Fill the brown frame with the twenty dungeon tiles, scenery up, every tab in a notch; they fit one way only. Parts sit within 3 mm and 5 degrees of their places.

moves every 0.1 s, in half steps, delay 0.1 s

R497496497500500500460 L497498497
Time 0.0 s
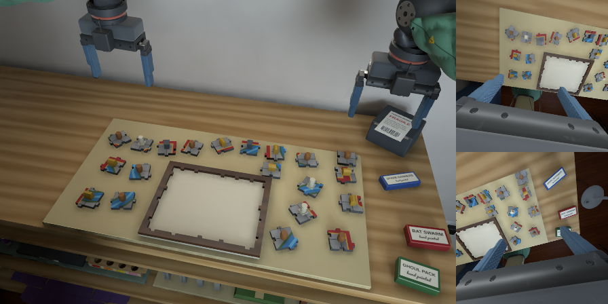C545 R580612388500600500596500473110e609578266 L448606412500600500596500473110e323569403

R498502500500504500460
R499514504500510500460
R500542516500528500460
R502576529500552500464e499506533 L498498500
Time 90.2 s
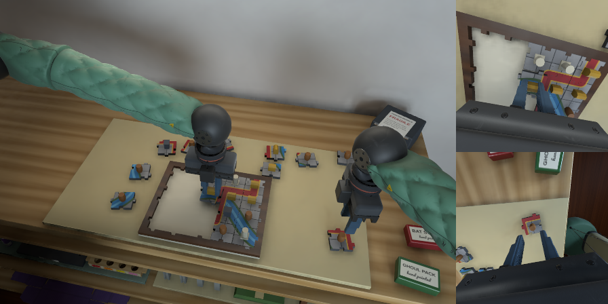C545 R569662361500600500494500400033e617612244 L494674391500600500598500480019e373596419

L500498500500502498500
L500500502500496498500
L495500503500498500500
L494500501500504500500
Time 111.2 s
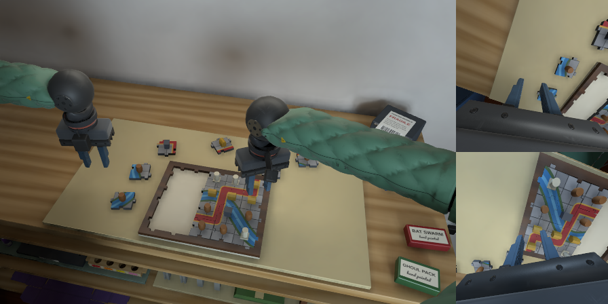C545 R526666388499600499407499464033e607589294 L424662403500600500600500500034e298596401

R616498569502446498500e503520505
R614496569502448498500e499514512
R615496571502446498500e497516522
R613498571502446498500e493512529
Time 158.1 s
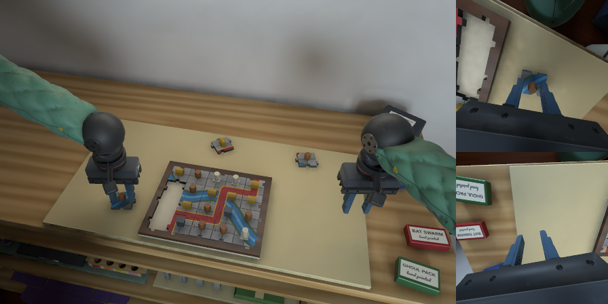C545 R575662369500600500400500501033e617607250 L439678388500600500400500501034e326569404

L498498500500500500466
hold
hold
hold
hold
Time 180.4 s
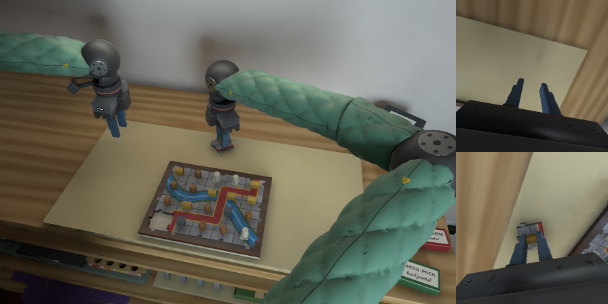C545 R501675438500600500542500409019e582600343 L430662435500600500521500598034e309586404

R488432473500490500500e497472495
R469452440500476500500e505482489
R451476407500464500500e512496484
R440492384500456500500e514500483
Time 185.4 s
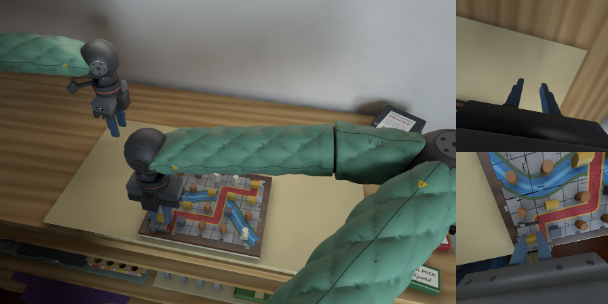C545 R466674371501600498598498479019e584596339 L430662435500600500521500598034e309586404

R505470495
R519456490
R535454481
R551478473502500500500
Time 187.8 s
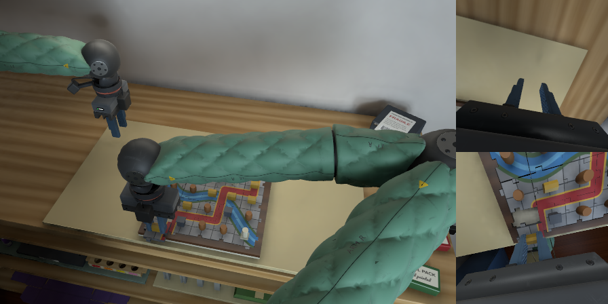C545 R464674364500600500598500479019e584596339 L431662435500600500521500598034e309586404

R499522496496500499500
hold
hold
R497506497
R498492500
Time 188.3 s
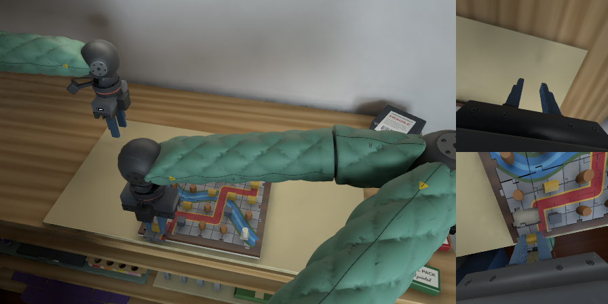C545 R464674364500600499598500479019e584596339 L430662435500600500521500598034e309587404

R499486504
R501482513
R503488521
R506496528
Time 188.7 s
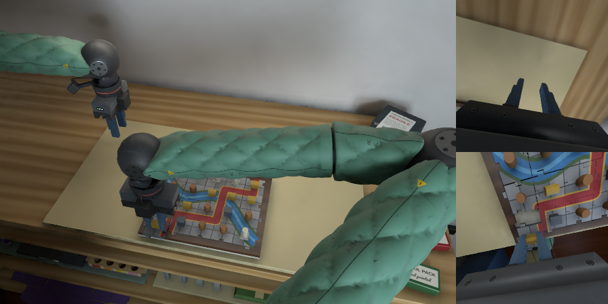C545 R464672366501600498598499479019e584595339 L430662435500600500521500598034e309587404

R507504524e499506504
R505506515
hold
R500500500
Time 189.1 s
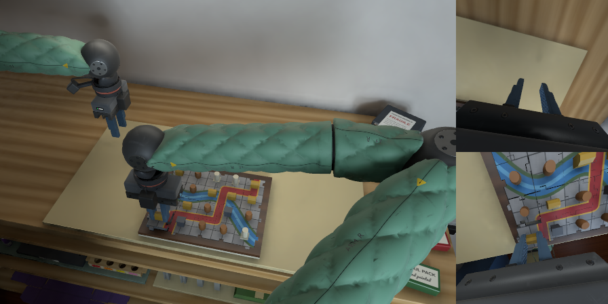C545 R465673371501600498598499479019e584595340 L430662435500600500521500598034e309586404

hold
hold
R500500498504500501500
R498500498506500501500
R498500498504498501500
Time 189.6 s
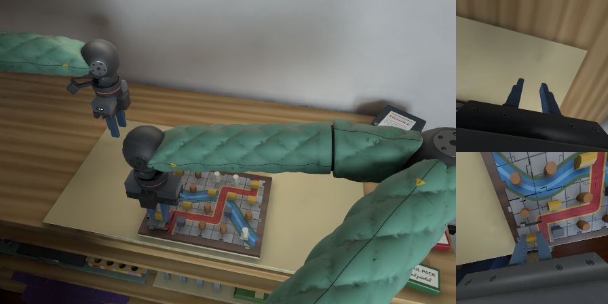C545 R465673372501600499598499479019e584596340 L430662435500600500521500598034e309586404

R498500498
R499500496500502500500
R501500496500504500500
R503500497500500500500
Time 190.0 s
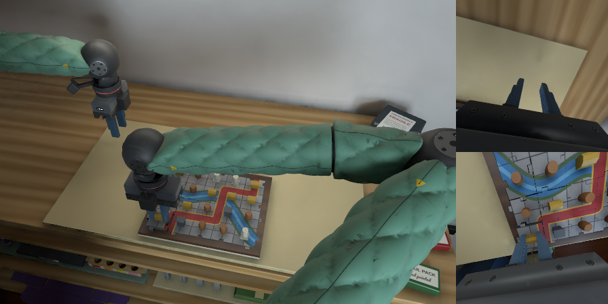C545 R465674372500600500598500479019e584596340 L430662435500600500521500598034e309586404

R504500499500496500500
R502500500500500500500
hold
R498502500
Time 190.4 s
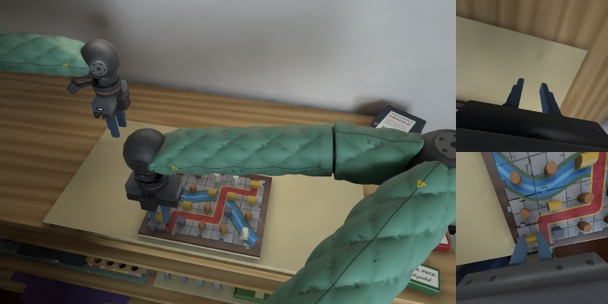C545 R465674372500600500598500479019e584596340 L430662435500600500521500598034e309586404

R498506498502500500500
R500508498
R500506498
hold
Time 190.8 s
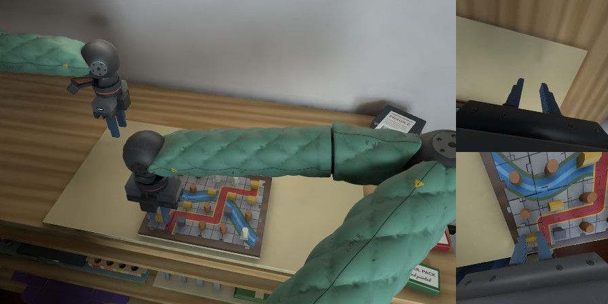C545 R465675372500600501598500479019e584597340 L430663435500600500521500598034e309586404

R501500496
hold
hold
R500498498500500500510
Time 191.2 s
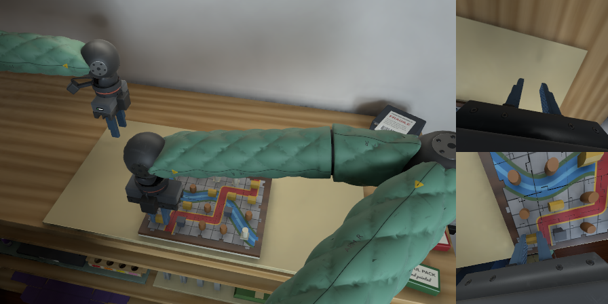C545 R465676372500600501598500479019e584598340 L430662435500600500521500598034e309586404

R500498498500500500509
hold
hold
R500494498500500500506
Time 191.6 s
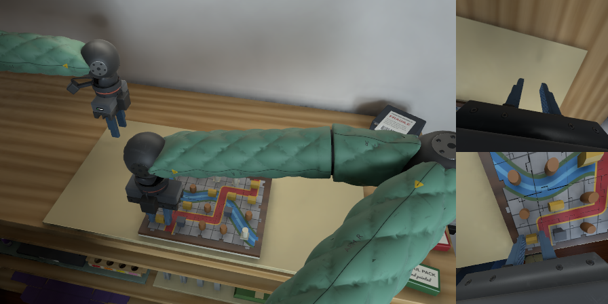C545 R465676372500600501598500479028e584598340 L430662435500600500521500598034e309586404

R500476498
R500454498
R507432495e509470479
R522424493e516464465
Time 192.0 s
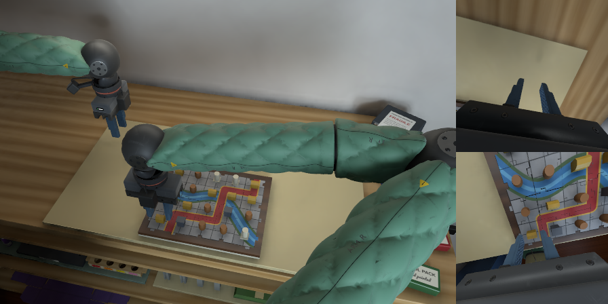C545 R465670372500600501598500479034e584595339 L430662435500600500521500598034e309586404

R553442483e543484438
R584472474e565512414
R608490469e578530392
R616496467e576538382
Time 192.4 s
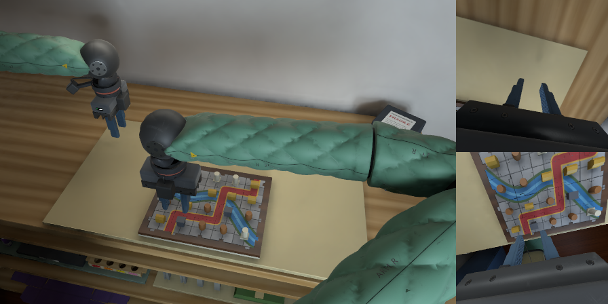C545 R479660368500600501598500479034e593591325 L430662435501600500521500598034e309586404

R617498465e569538374
R612492466e559536374
R595472470e543524391
R575452478e530512412
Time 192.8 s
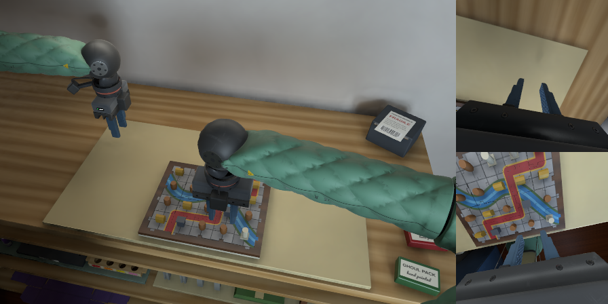C545 R504659361500600501598501479034e609598296 L431662435500600500521500598034e309587404

R546456488e513504452
R522470493e505500479
R507484497
hold
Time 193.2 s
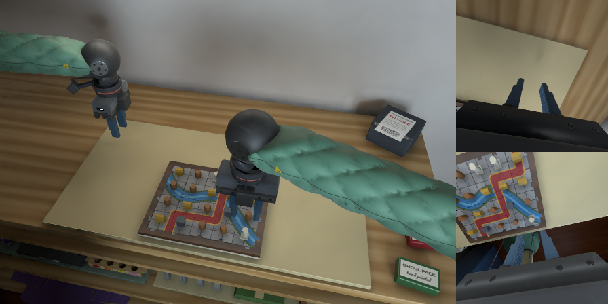C545 R513651358500600501598500479034e613599282 L431662435500600500521500598034e309587404

hold
hold
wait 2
R496496499
R494496501
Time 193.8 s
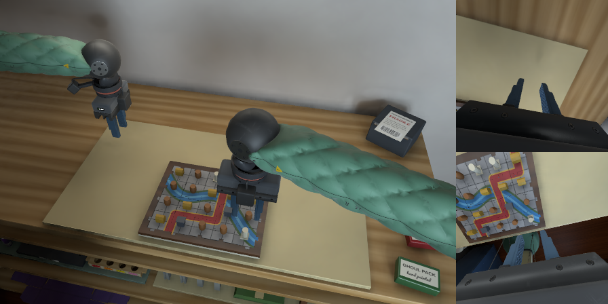C545 R513651358500600501598500479034e613599281 L431662435500600500521500598034e309587404

hold
hold
hold
hold
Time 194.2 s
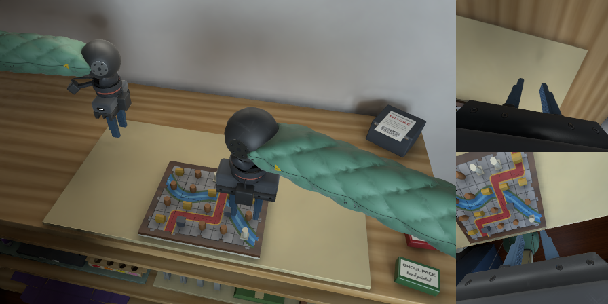C545 R513651358500600501598500479034e613599282 L431662435500600500521500598034e309587404

hold
hold
hold
hold
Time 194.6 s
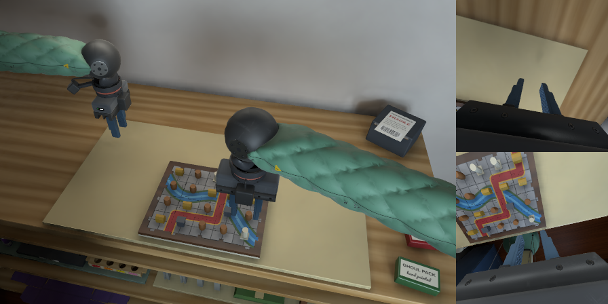C545 R513651358500600501598500479034e613599282 L431662435500600500521500598034e309587404

hold
hold
hold
hold
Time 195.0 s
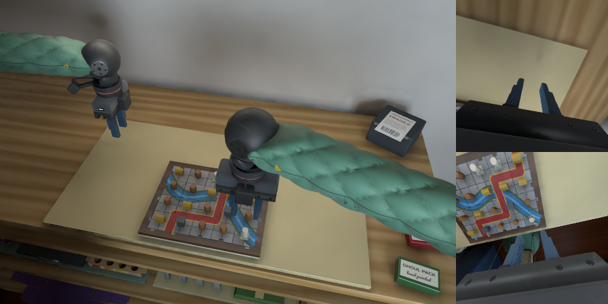C545 R513651358500600501598500479034e613599282 L431662435500600500521500598034e309587404

done
